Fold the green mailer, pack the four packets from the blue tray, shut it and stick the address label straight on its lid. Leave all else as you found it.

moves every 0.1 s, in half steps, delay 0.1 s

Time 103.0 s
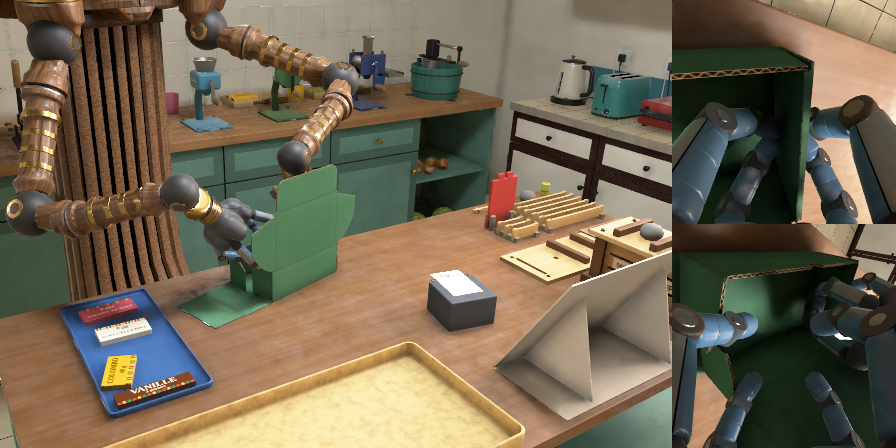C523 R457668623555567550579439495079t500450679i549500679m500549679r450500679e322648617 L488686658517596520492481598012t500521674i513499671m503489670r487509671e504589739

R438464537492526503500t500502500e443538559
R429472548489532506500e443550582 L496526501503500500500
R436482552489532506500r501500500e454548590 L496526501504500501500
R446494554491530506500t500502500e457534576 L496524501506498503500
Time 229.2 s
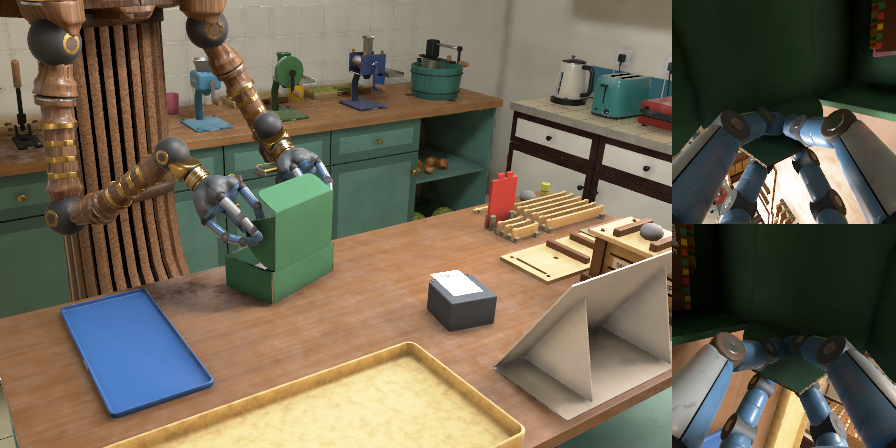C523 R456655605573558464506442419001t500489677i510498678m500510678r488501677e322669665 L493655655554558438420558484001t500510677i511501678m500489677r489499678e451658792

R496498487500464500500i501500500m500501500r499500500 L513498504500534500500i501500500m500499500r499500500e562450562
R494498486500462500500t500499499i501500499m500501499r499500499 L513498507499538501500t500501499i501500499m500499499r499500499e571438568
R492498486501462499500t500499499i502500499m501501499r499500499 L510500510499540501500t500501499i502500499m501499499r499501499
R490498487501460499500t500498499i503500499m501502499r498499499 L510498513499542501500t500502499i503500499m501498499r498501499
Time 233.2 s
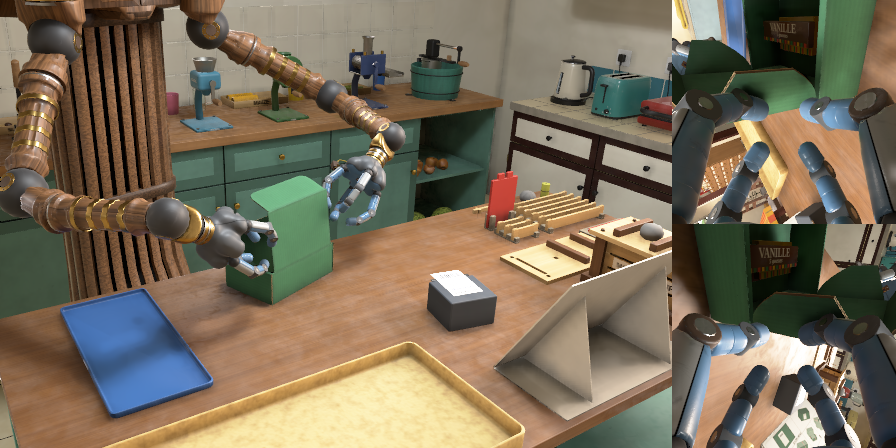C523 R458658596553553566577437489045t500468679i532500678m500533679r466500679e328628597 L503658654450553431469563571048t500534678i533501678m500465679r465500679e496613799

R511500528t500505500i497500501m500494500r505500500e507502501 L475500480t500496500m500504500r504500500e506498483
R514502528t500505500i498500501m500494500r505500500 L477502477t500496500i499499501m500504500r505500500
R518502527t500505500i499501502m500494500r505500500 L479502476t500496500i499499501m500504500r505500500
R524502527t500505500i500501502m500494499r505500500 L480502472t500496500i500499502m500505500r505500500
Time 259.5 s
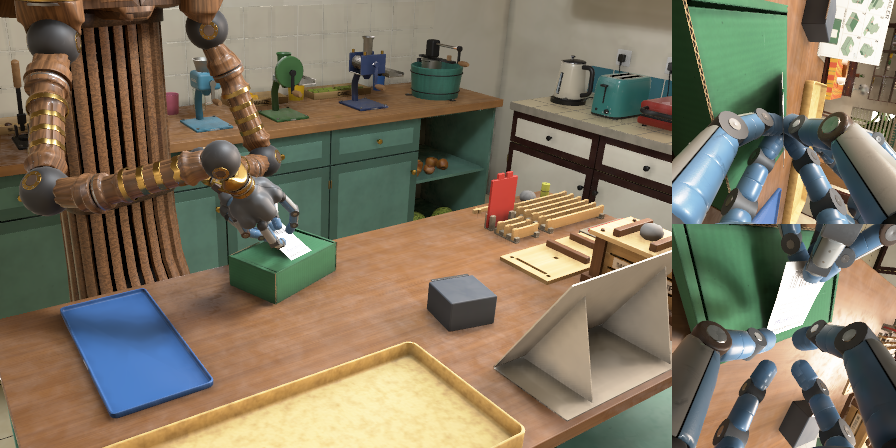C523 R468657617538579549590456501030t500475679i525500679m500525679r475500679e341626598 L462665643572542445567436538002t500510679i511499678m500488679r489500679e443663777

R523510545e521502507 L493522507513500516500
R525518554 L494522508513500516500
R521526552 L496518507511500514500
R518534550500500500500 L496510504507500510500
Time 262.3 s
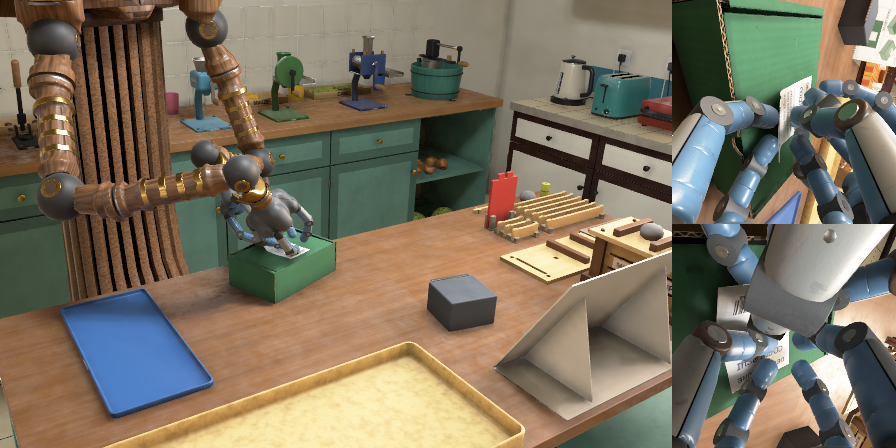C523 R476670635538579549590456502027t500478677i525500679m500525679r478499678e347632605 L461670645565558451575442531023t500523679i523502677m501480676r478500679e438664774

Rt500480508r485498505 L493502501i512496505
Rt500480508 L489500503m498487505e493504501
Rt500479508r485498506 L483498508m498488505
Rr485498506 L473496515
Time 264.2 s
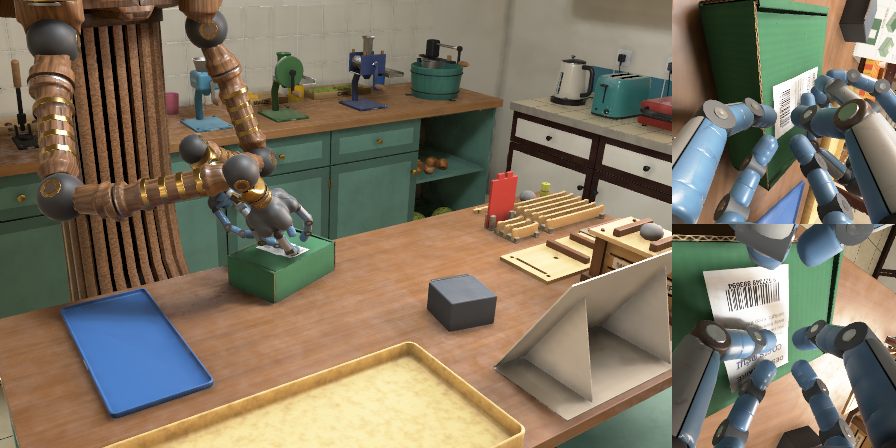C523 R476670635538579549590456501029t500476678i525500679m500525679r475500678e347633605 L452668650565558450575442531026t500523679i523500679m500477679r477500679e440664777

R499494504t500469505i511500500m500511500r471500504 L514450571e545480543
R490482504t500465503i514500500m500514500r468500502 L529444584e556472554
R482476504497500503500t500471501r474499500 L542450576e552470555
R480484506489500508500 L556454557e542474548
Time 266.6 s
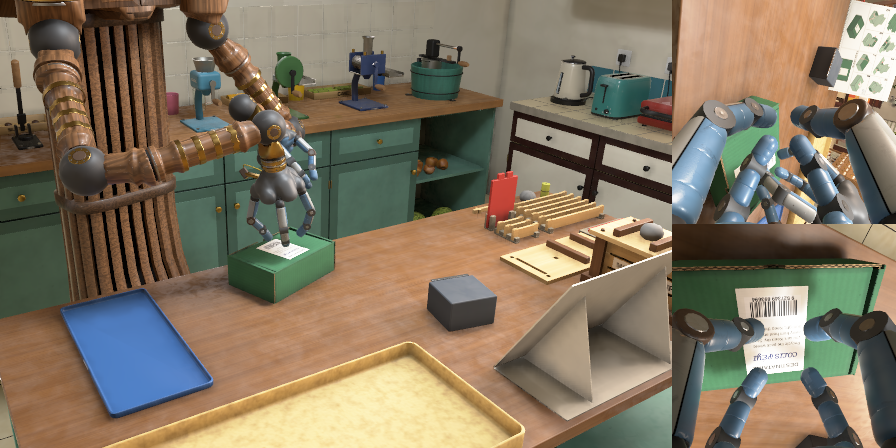C523 R470666637511599510598488513060t500460679i540500679m500540679r461500679e364614597 L481647683565558450575442531026t500523679i523500679m500477679r477500679e461647810

R494518506480500514500
R497528503490500507500
R497530500496500501500
R496526499
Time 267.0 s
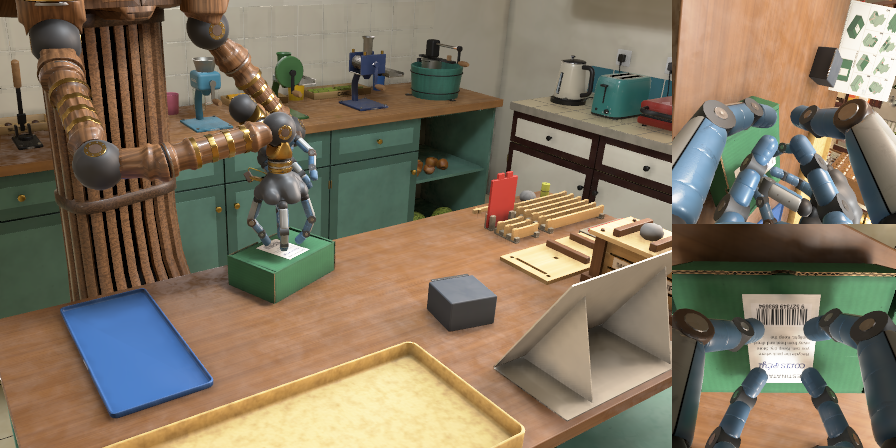C523 R469671637503600498599498515060t500460679i540500679m500540679r461500679e371612599 L481647683565558450575442531026t500523679i523500679m500477679r477500679e461647810

R496520501
R497516500
R497518500e501500501
hold
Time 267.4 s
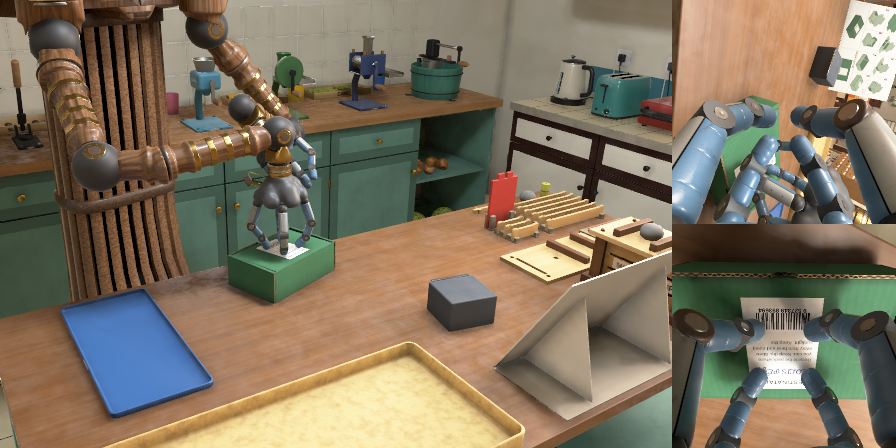C523 R469672637503600498599497515060t500461678i539500678m500540679r461500679e370612600 L481647683565557450575442531026t500523679i523500679m500477679r477500679e461647810

Rt500499501
Rr499500500
R497510500
R496474499i501500501m500499500
R487432496503500497500
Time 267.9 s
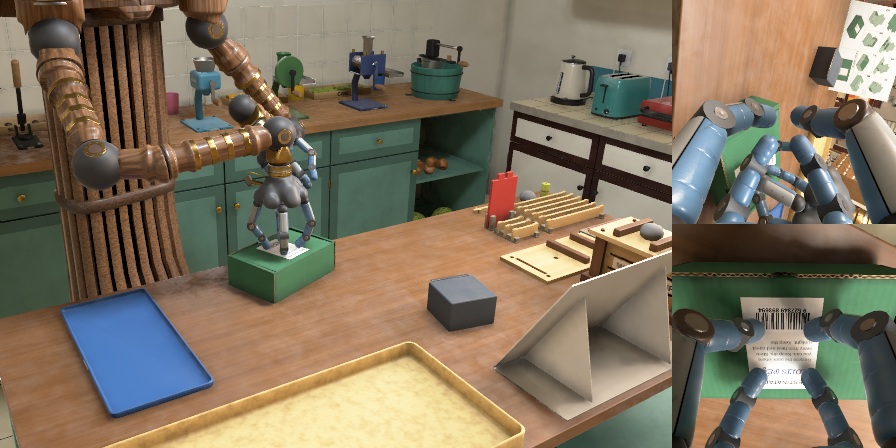C523 R469672637502600498599498515060t500460679i540500679m500540679r460500679e371611599 L481647683565558450575442531026t500523679i523500679m500477679r477500679e461647810

R465410482513500490500
R439418467523500486500e412502460
R422436456528500483500e386520464
R415448452531498483500e374534478
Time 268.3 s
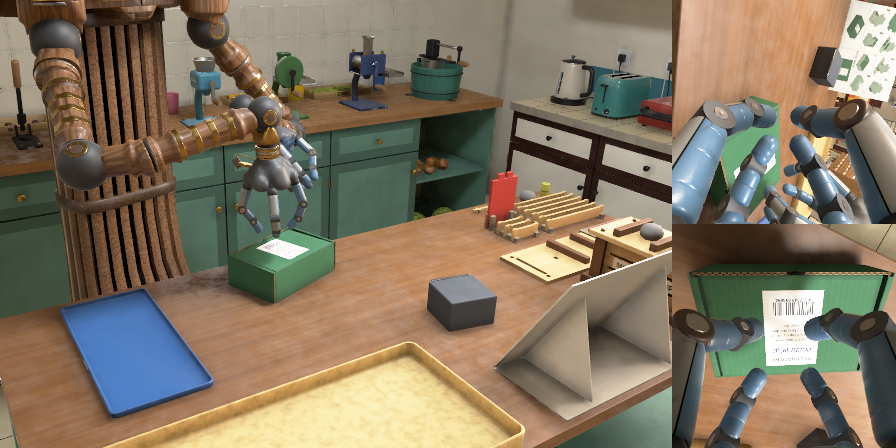C523 R462657633509599506599491514060t500460679i540500679m500539679r460500679e361610594 L481647683565558450575442531026t500523679i523500679m500477679r477500679e461647810

R412458449530498485500e376538491
R414460447527500485500e381534500
R414464447521500487500
R412466446518498490500
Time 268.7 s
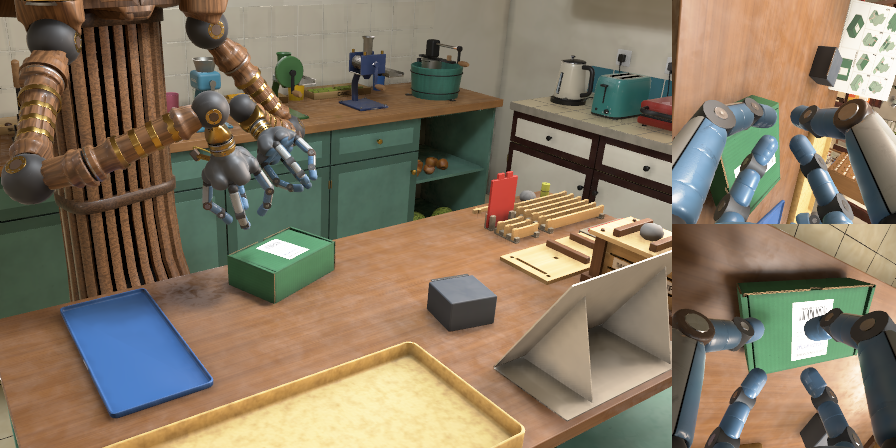C523 R442646621523593528596473510060t500460679i540500679m500539679r460500679e327619591 L481647682565558450575442531026t500523679i523500679m500477679r477500679e461647810

R414470445514498492500
R417474445511500494500e417506507
R427482452510500496500e419478493
R439488459506500497500e431470490
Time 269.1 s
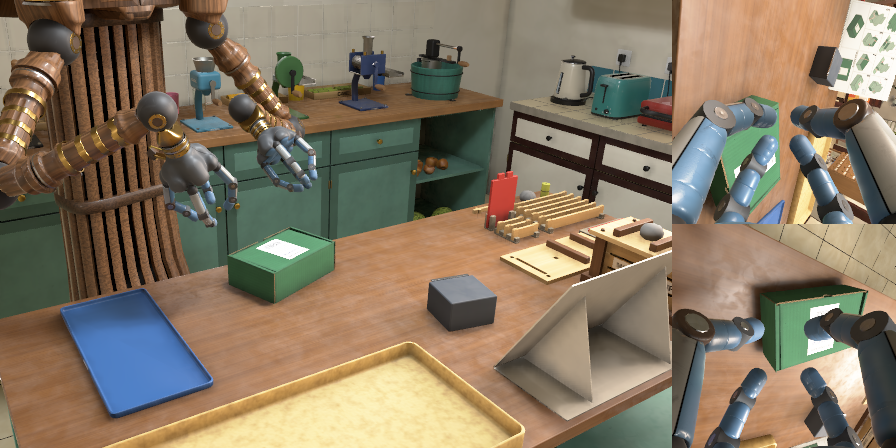C523 R427640611528589536594467508060t500460679i540500679m500539679r460500679e312622593 L481647683565558450575442531026t500523679i523500679m500477679r477500679e461647810

R455492469504500499500e455482497
R470494482e477496503
R484496490
hold
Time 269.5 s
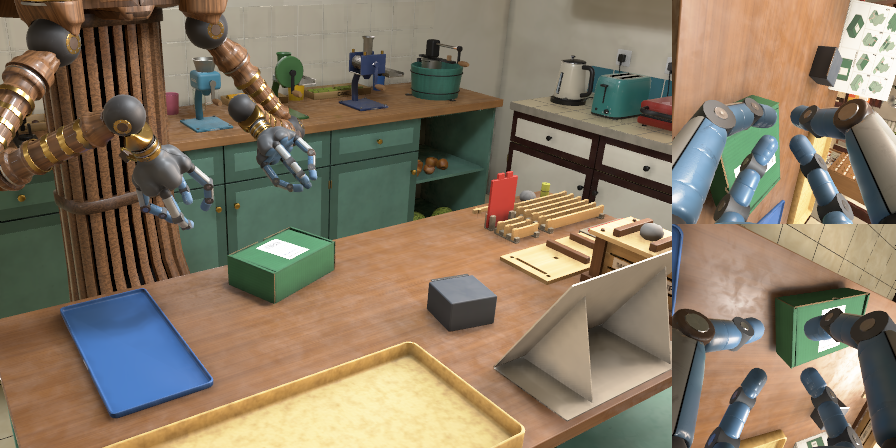C523 R416639604530587540593464506060t500460679i540500679m500539679r460500679e301618593 L481647682565558450575442531026t500523679i523500679m500477679r477500679e461647810

hold
hold
hold
hold
R501498504
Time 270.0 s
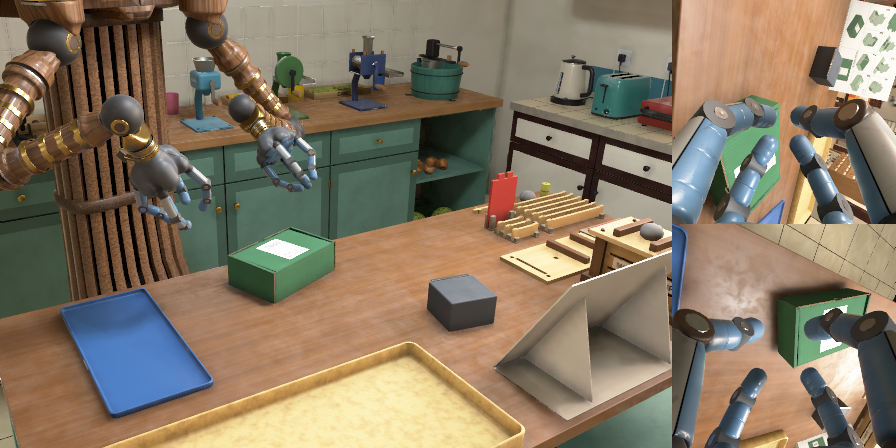C523 R416639603530587540593465507060t500460679i540500679m500539679r460500679e300618593 L481647682565558450575442531026t500523679i523500679m500477679r477500679e461647810

hold
hold
hold
hold
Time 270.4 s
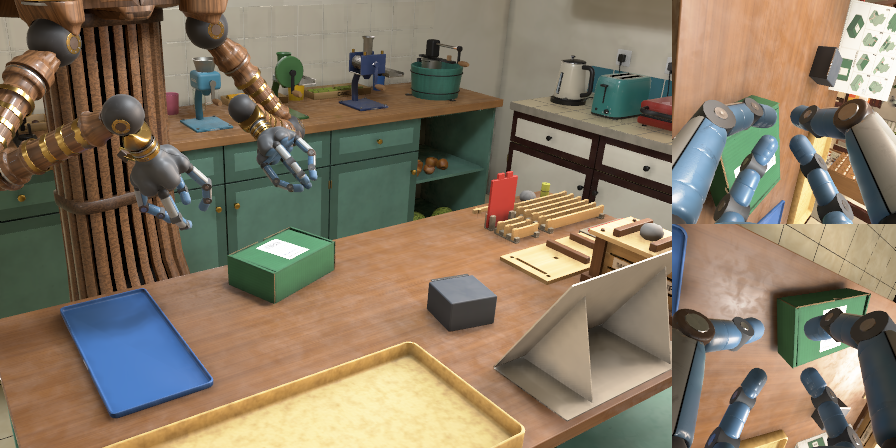C523 R416639603530587540593465507060t500460679i540500679m500539679r460500679e301618592 L481647682565558450575442531026t500523679i523500679m500477679r477500679e461647810

hold
hold
hold
hold
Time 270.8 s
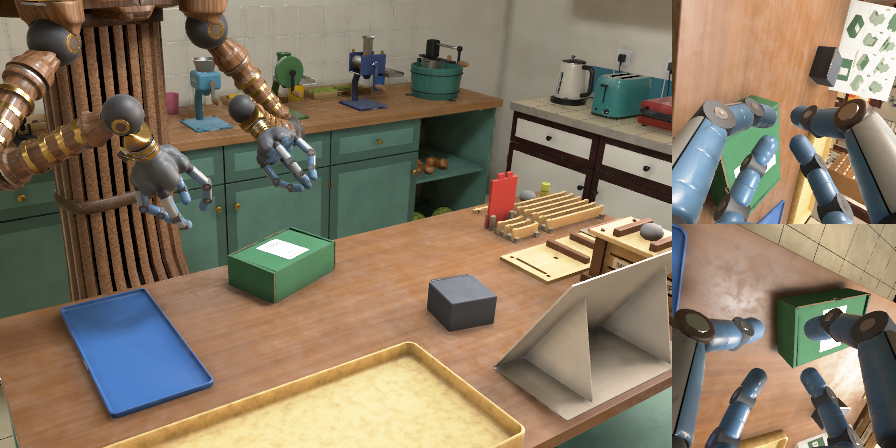C523 R416639603530587540593465507060t500460679i540500679m500539679r460500679e301618592 L481647682565558450575442531026t500523679i523500679m500477679r477500679e461647810

hold
hold
hold
hold
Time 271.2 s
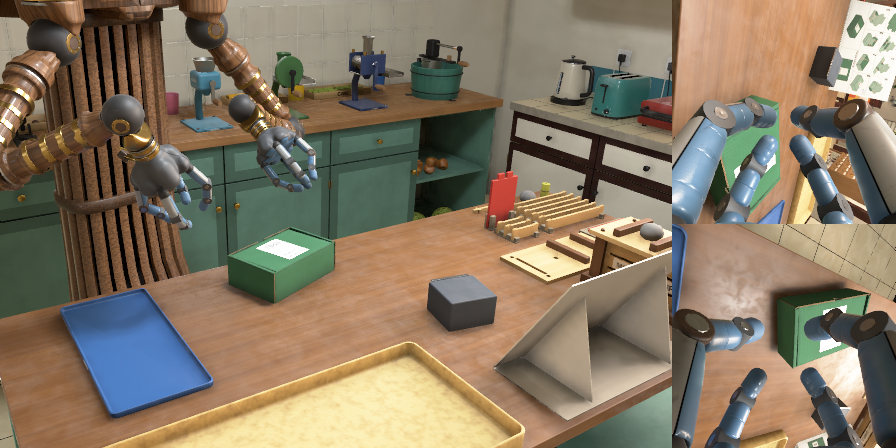C523 R416639603530587540593465507060t500460679i540500679m500539679r460500679e301618592 L481647682565558450575442531026t500523679i523500679m500477679r477500679e461647810

done
